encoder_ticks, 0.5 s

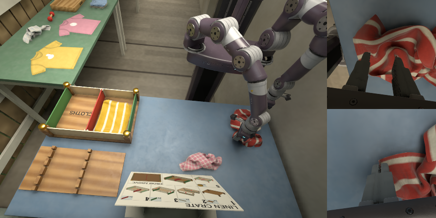R joints -41 68 22 49 0 41 -26, 442 148 856, 0 0 -100, -92 39 0, 2. L joints 21 5 69 108 -3 -1 -116, 253 263 916, 0 0 -100, 99 -14 0, 38. Torso joints 818. Base. Camera 864 -254 1644, -55 -5 -83, -18 98 6
1577,2827,2301,2602,2050,2511,1752,2,2285,2100,2832,3272,2015,2034,731,38,818,0,0,2048

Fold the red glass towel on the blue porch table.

1670,2742,2355,2687,2046,2462,1541,0,2286,2101,2832,3273,2013,2033,732,38,818,0,0,2048
